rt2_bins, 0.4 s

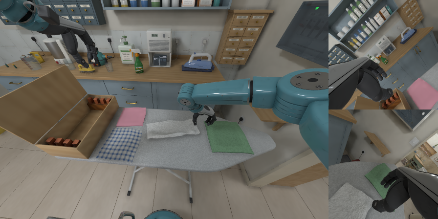R 526 -151 960, 0 -1 -100, 22 -98 1, 49, tips 15 15 124, 21 79 125, 4 79 125. L 502 297 1268, 20 0 -98, -98 -1 -20, 36, tips 15 -21 124, 21 -72 126, 4 -72 125. Base. Head 6 43. Camera 140 3 1398, 73 8 -68, 10 -99 0

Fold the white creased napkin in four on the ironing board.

0 128 128 128 128 128 128 124 128 128 128 128 128 128 128 128 128 128 128 128 128 128 128 159 128 128 128 128 128 128 128 128 128 130 204 128 128 128
